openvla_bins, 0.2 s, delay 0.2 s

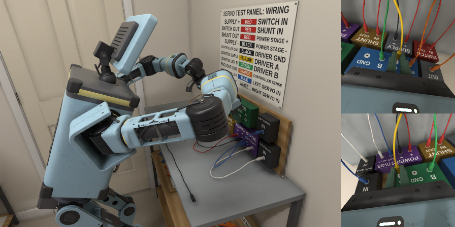R 286 25 913, 49 74 47, -26 -39 88, 11. L 218 -74 1142, 50 75 44, -26 -35 90, 11. Base. Camera 594, -7 -91 -41

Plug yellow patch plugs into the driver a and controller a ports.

132 127 129 128 128 128 0 132 127 130 128 128 128 0 128 128 128
